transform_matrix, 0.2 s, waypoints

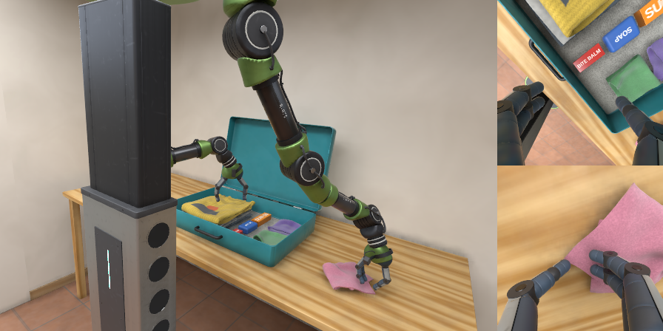R 464 -525 39, 2 9 -100, 21 97 9, 26, tips 0 -22 145, 12 21 147, -12 21 147. L 399 56 224, 0 0 -100, 73 -68 0, 99, tips 0 59 146, 12 -57 146, -12 -57 146. Base. Camera -518 -642 636, 81 54 -23, 57 -82 6
right matrix: -0.978 0.209 0.021 0.464 0.210 0.973 0.092 -0.525 -0.001 0.094 -0.996 0.039; gripper: 0.026; thumb: 0.000 -0.022 0.145; index: 0.012 0.021 0.147; middle: -0.012 0.021 0.147
left matrix: 0.678 0.735 0.003 0.399 0.735 -0.678 0.000 0.056 0.002 0.002 -1.000 0.224; gripper: 0.099; thumb: 0.000 0.059 0.146; index: 0.012 -0.057 0.146; middle: -0.012 -0.057 0.146
base: 0.000 0.000 0.000

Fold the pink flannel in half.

right matrix: -0.984 0.174 0.023 0.463 0.176 0.978 0.112 -0.533 -0.003 0.114 -0.993 0.027; gripper: 0.040; thumb: 0.000 -0.029 0.145; index: 0.012 0.028 0.147; middle: -0.012 0.028 0.147
left matrix: 0.680 0.733 -0.005 0.399 0.733 -0.680 0.004 0.056 0.000 -0.006 -1.000 0.225; gripper: 0.100; index: 0.012 -0.058 0.146; middle: -0.012 -0.058 0.146
base: 0.001 0.000 0.000
